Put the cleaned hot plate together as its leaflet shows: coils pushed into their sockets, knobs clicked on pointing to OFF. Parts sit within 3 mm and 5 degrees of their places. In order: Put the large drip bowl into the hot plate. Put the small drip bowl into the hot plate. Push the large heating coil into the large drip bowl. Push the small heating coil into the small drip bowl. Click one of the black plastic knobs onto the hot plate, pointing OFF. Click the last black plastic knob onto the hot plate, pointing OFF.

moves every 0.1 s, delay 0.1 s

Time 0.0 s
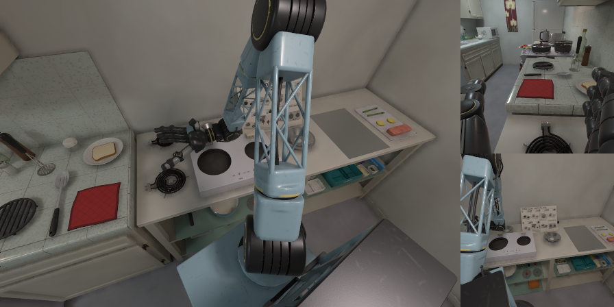C550 R436645372407507464464506593152t500408676i530590678m500590678r470590678e530534361

hold
R505502501500501497500t500503500i500497500m500497500r500497500
R512506504500502492500t500507500i500493500m500493500r500493500
R523507507500504486500t500510500i500490500m500490500r500490500
R532506510499506481500t500510499i500490499m500490499r500490499
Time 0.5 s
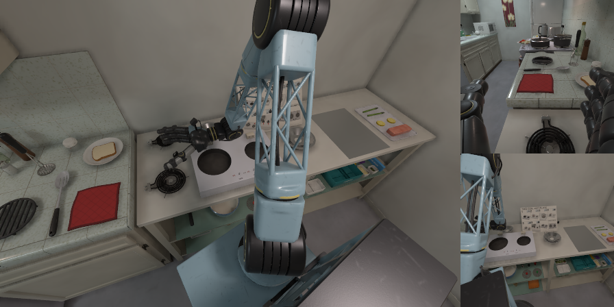C550 R439647373407514466467509594149t500413677i530585679m500585679r470585679e530533359

R541505512498509476500t500509499i500490499m500490499r500490499
R548504514498511473500t500508500i500490500m500490500r500490500
R553504516497513473500t500507500i500489500m500489500r500489500
R557504518497515473500t500507500i500489500m500489500r500489500
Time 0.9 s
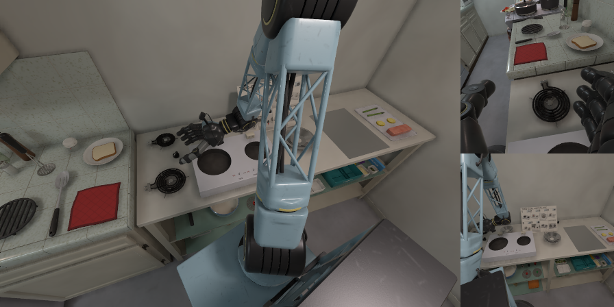C550 R457650379413544477485520597125t500423676i530572678m500572678r470572678e531521341

R559504519496517474500t500507500i500489500m500489500r500489500
R559503519496519476500t500507499i500489500m500489500r500489500
R559504519496520479500t500508499i500488500m500488500r500488500
R560505520495520483500t500509499i500488500m500488500r500488500
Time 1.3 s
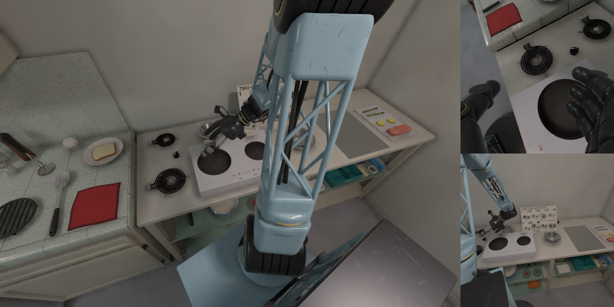C550 R482652388429570494518526595104t500431676i530558678m500558678r470558678e531513322

R560505520494520486500t500510500i500488500m500488500r500488500
R561506520493520489500t500510500i500488500m500488500r500488500
R560506520493520492500t500510500i500488500m500488500r500488500
R561507520493520494500t500510500i500488500m500488500r500488500
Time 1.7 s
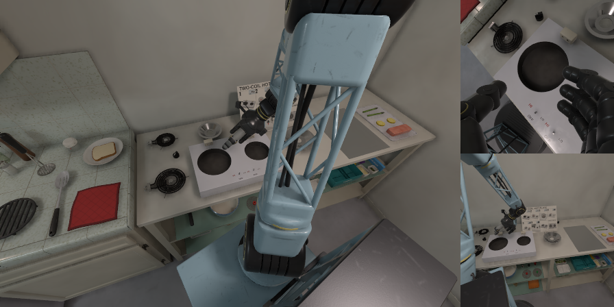C550 R508655396443582506549529582079t500442676i530544678m500544678r470544678e533511317

R561507520493521495500t500510500i500488500m500488500r500488500
R561508519493521496500t500511500i500488500m500488500r500488500
R561508520494521497500t500512500i500488500m500488500r500488500
R561509520494521498500t500512500i500489500m500489500r500489500
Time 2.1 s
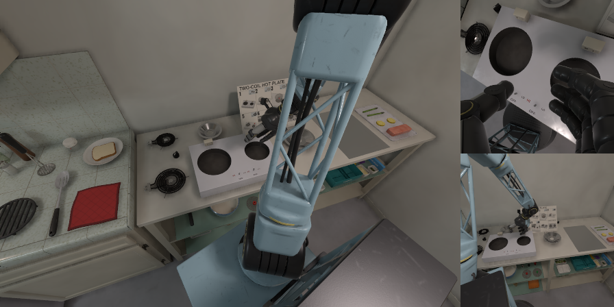C550 R530658404449585513570532564057t500451676i530532678m500532678r470532678e537513322

R560509520494521498500t500512500i500495500m500495500r500495500
R560510519494521498500t500512500i500496500m500496500r500496500
R560511519495521500500t500512500
R560511519495521502500t500512500
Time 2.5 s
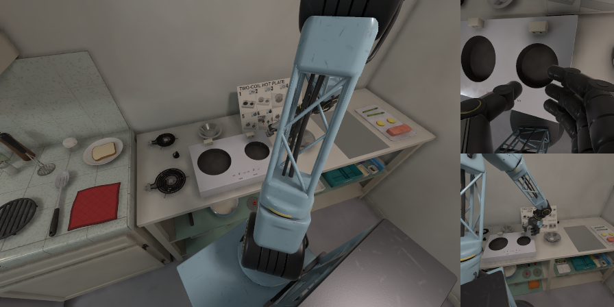C550 R559662414457588520588535533032t500466676i530522678m500522678r470522678e543517332

R561512520495521504500t500502499i500497499m500498499r500498499
R560513520496520506500t500509497i500494498m500494498r500494498
R560515519496519509500t500502500i500499500m500499500r500499500
R560517518496519511500t500503501i500502501m500501501r500501501
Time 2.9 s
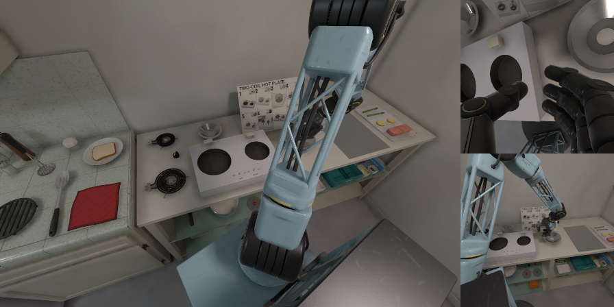C550 R584667422457587525590544504020t500475674i530518677m500518677r470518677e553525344

R560519518497519512500t500498501i500502501m500502501r500502501
R559521518497519514500t500508498i500496499m500496499r500496499
R557523517498518515500t500501500i500501500m500501500r500501500
R555528517499516515500
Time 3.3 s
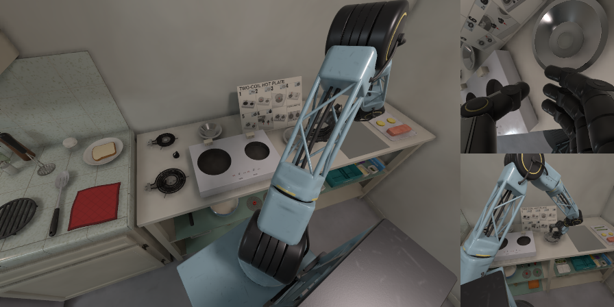C550 R608675431449580532577559477017t500478675i530518677m500518677r470518677e570540358

R549531515499514514500
R541536512500512513500t500499501
R530536509501509510500
R517531505501506506500
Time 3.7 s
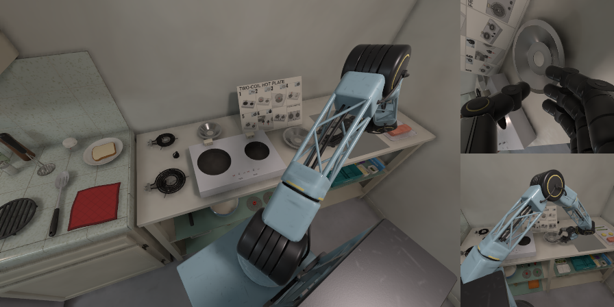C550 R627688437441570541559572463020t500477676i530520678m500520678r470520678e591561365

R507522503501504503500
R501510501
R500503500
hold
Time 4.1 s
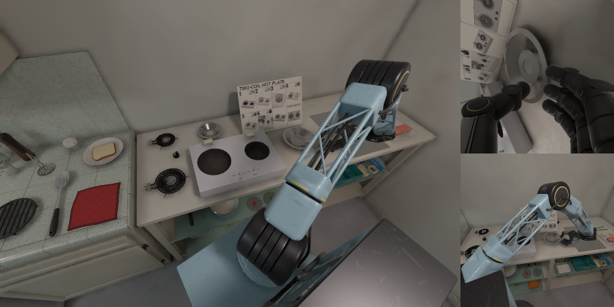C550 R631696438440567544554575460020t500477676i530520678m500520678r470520678e599571367

hold
hold
R496509501
R492519503
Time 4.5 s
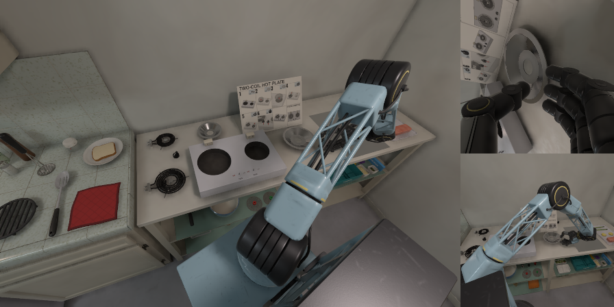C550 R631696438440567544554575461020t500477676i530520678m500520678r470520678e599571367

R490525504
R490522504500499499500
R489514505
R488507507
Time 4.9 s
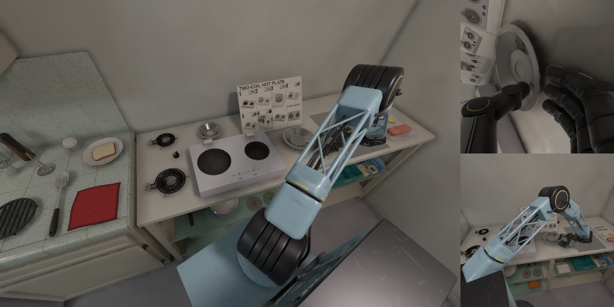C550 R627706440440567543555574461020t500477676i530520678m500520678r470520678e599575369

R488503508
R489502508
R492502506
Rr500502501
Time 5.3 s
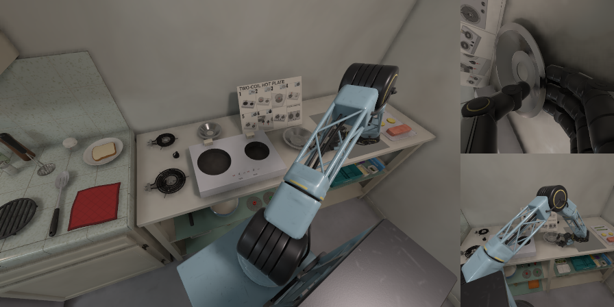C550 R623707443440568543555574461019t500477676i530520678m500520678r470519678e597575371

hold
Rm500501501
Rt500502500i500499500m500499500r500500501
Rt500505500i500496500m500496500r500496500
Rm500495500r500495500
Rt500505500i500496500m500495500r500495500
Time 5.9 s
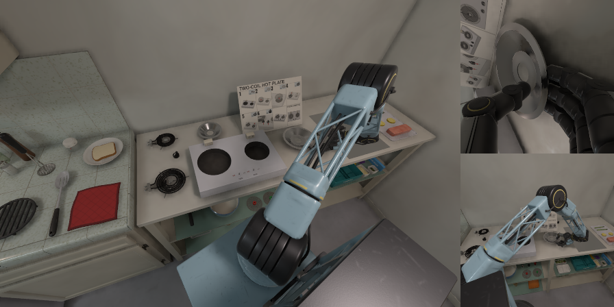C550 R622707443440568543555573461017t500479676i530519678m500519678r470518678e596575371

Rt500505500i500496500m500495500r500495500
Rt500505500i500496500m500495500r500495500
Rt500505500i500496500m500495500r500495500
Rt500505500i500495500m500495500r500495500
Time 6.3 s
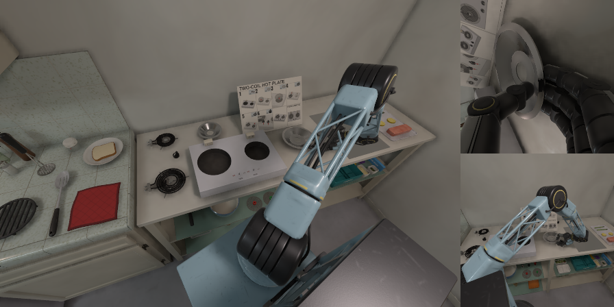C550 R622707443440567543555574461007t500484676i530515678m500514678r470513678e597576371

Rt500505500i500495500m500494500r500495500
Rt500500499i500495500m500499500
R500497500t500505498i500498499m500497498r500497498
R500487500t500514493i500495497m500493496r500493496
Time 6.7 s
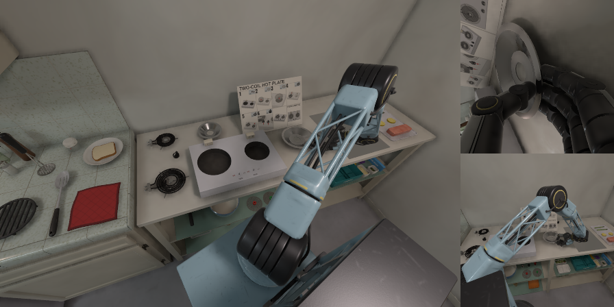C550 R622707443440567543555574461000t500486676i530510679m500510679r470508679e597576371

R500475499t500522489i500491496m500489495r500490495
R500465499t500523488i500489495m500487495r500489495
R499461500
R499460500m500486494
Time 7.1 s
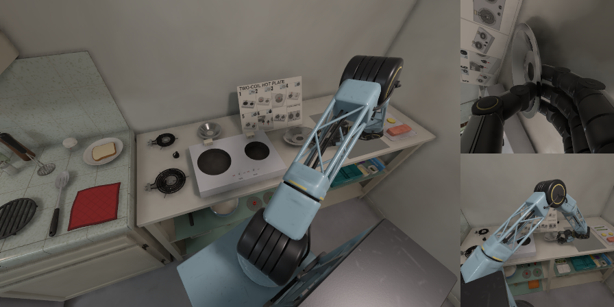C550 R622696443440567544555574461000t500490675i530509677m500510678r470507677e595570369

R500461500i500491496m500485493
R500466500500500501500
R500473500
R500485500
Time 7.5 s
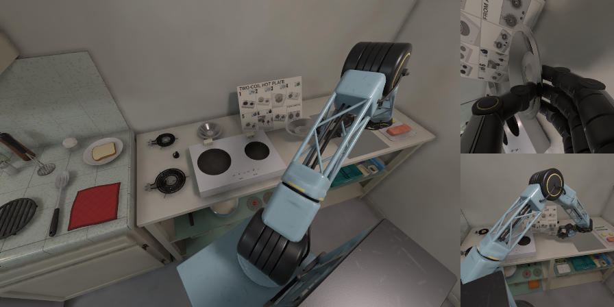C550 R622681443440567543555574461000t500490675i530509677m500510678r470506677e590560365

hold
R500500500
hold
R498499499
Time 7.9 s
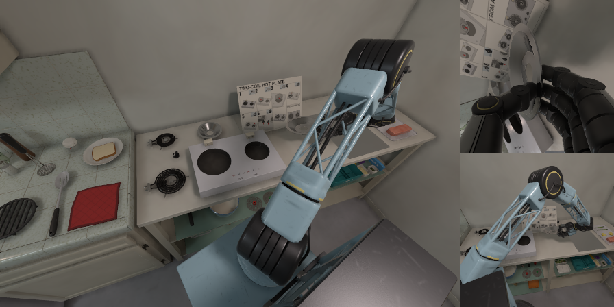C550 R622679443440567543555574461000t500490675i530509677m500510678r470506677e589558363

R492497498500495500500e496500504
R484496497500490500500e494501506
R473496496500484500500
R464496495500479501500
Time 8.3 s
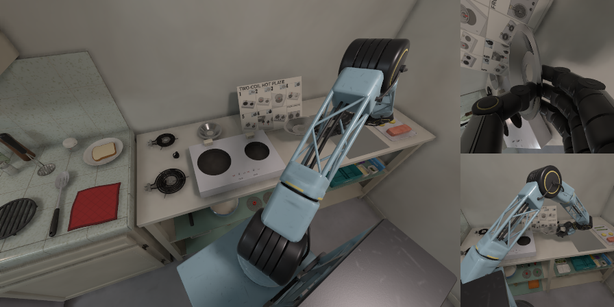C550 R617678442436567537558574466000t500490675i530509677m500510678r470506677e588558365

R456496494500473501500
R449498493500469501500
R445498492500467500500
R443498492500466500500
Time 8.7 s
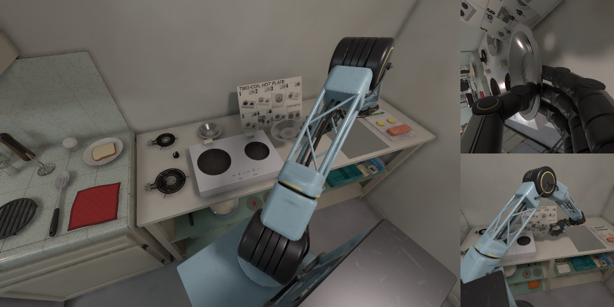C550 R598677438427567511566574491000t500490675i530509677m500510678r470506677e582559369

R443498492499466501500
R442499492499466501500
R443499492499466501500
R442498492499467500500
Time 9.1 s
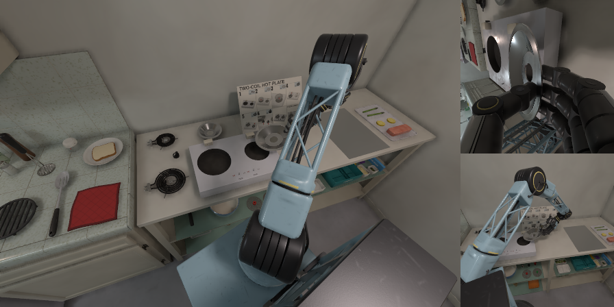C550 R574676434430567475563574523000t500490675i530509677m500510678r470506677e571559375

R442499492499467500500
R441499492499466501500
R441499491499466501500
R440499491499466500500
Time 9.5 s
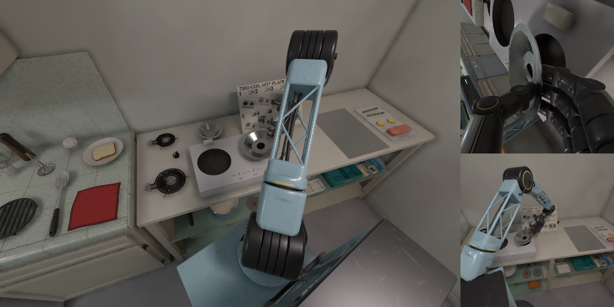C550 R551676429449567445545575549000t500490675i530509677m500510678r470506677e555559381

R440499490499467500500
R440499490499467500500m500484493r500491497
R441499490499467500500
R440499490500467500500
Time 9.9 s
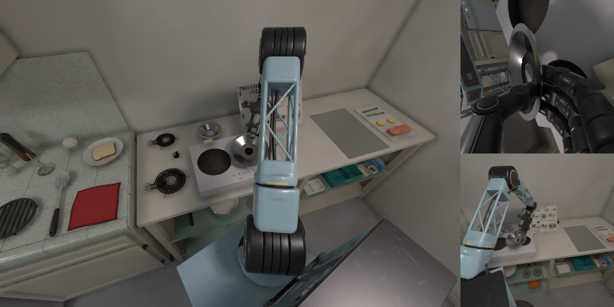C550 R527675424480566428518575564000t500490675i530508677m500510678r470506678e535558384

R440499489500467500500
R441499488499467500500
R441500488499467499500
R441500488499467499500
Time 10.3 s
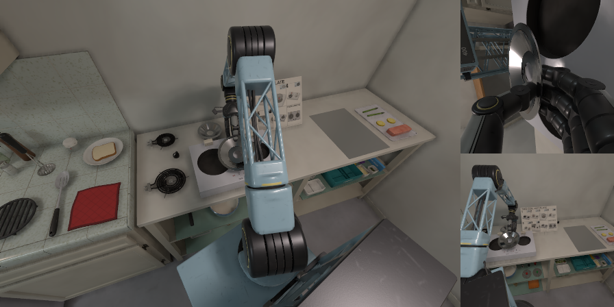C550 R507675420511566426490575565000t500490675i530508677m500510678r470506678e515557382

R441499488499467500500
R442499487499468500500
R443500487500469499500
R446500487500470499500
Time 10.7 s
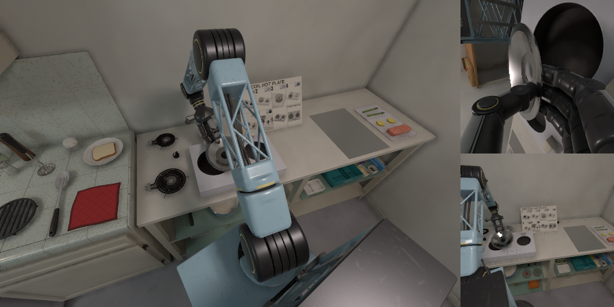C550 R480675414548565441459576550000t500490675i530508677m500510678r470506678e494557377

R453500489500474499500
R462500491500478500500
R473500493500484500500
R482499495499489500500
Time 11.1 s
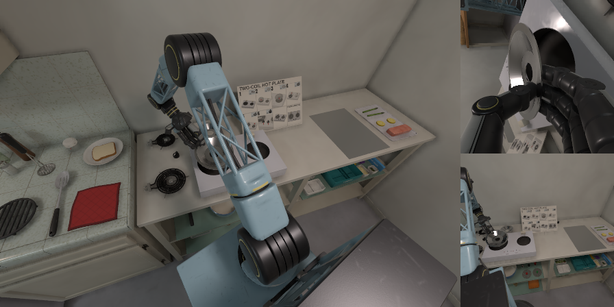C550 R462675410566565462444576533000t500490675i530508677m500510678r470506678e478558370

R491499497
hold
R501500500500500499500
hold
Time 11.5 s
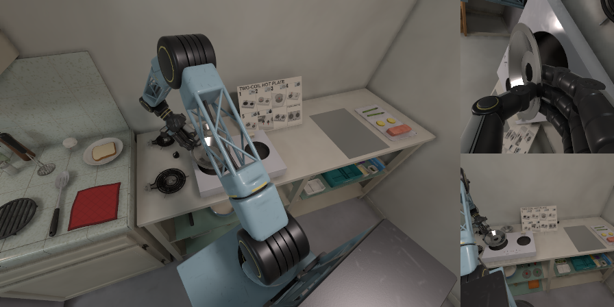C550 R459675409569564466442576528000t500490675i530508677m500510678r470506678e475558368

Rt500520490m500483492r500491496
R501501500
R508508499
R516517498
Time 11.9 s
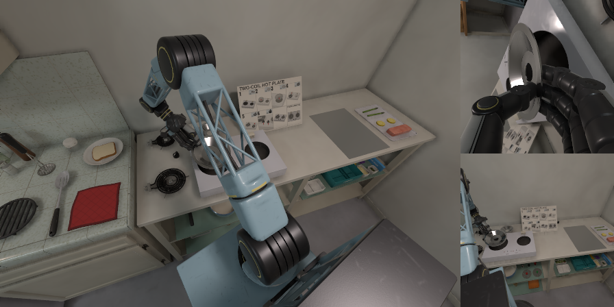C550 R459675409569564467442577528000t500490675i530508677m500510678r470506678e475558368

R521522498
R519523498
R512520498
R506516499
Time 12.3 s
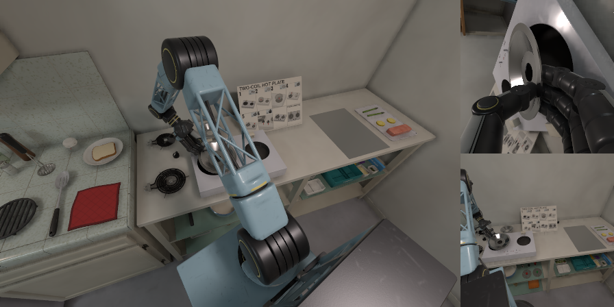C550 R467685408569564466443577528000t500490675i530508677m500510678r470506678e476560371

R501513501
R500512501
R499508500e502505505
Re503502503
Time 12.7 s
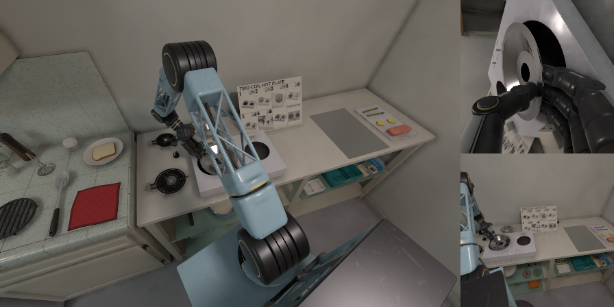C550 R468690409569564466443577528000t500490675i530508677m500509678r470506678e475563373

R500502500500500501500
hold
Rt500515492i500494497m500488494r500494497
R500501500t500505498i500498499m500496498r500498499
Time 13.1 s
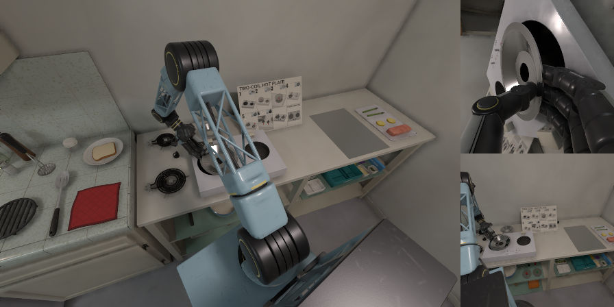C550 R468690409569565467442576528000t500490675i530508677m500509678r470506678e476563374

R500500500t500499500i500501500m500501500r500501500
R500499500
R500499500i500501500m500501500r500501500
R499498500t500499500i500501500m500501500r500501500
R498498501t500497500i500503500m500503500r500503500
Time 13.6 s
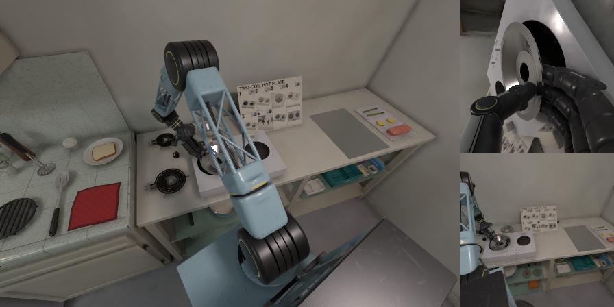C550 R468690409569564466442576528000t500487675i530510677m500511679r470508678e476563373

R494498503t500493500i500508500m500507499r500510500
R490499504t500491500i500509500m500510499r500511500
R488499506t500493500m500508499
R488500506i500506501m500507500
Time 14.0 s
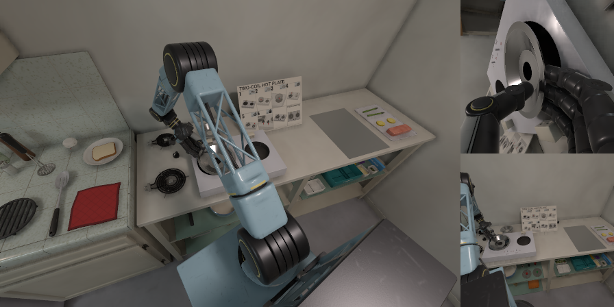C550 R465689410569564466442577528012t500481676i530516677m500516677r470516678e475564373

R488501506i500506501m500506501r500504500
R489502505m500506501
R493502504i500506502m500506502r500504501
R497502502
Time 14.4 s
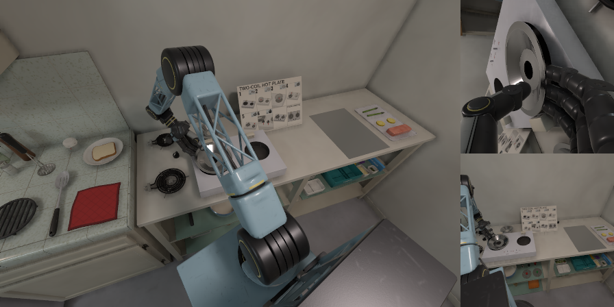C550 R461689412569565466442576528017t500478676i530519677m500518677r470518677e473566374

hold
Ri500505501r500504501
Ri500505501m500505502
R499502497
R499502494500500499500i500506501
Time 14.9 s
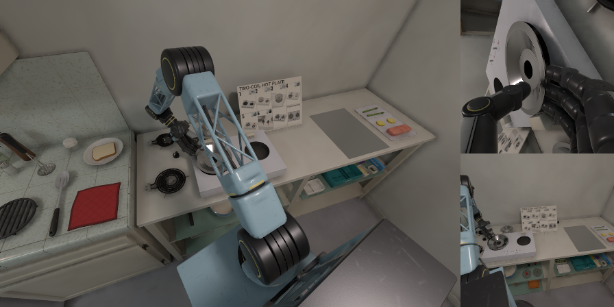C550 R460689413568565466442576528018t500478676i530520678m500519678r470519678e473567374

R499503491r500503501
R499503491
R496503496r500502501
R493503501
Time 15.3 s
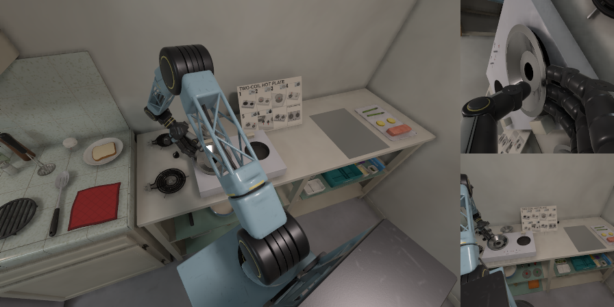C550 R459689410568565467442576529019t500478676i530521678m500521679r470521678e473565373

R490504504m500503501
R490504505i500503501r500502501
R490503505500500499500i500502501m500504501
R490503505i500501501
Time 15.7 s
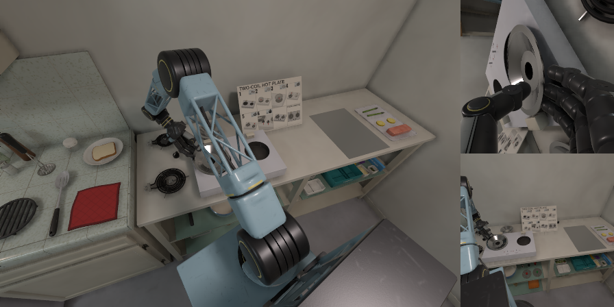C550 R455689412569565467442576529017t500478676i530523678m500519678r470519678e471568374

R493503503
Ri500500501
Rm500506501
Ri500499500
Rr500505500
R497501501i500499499m500507501
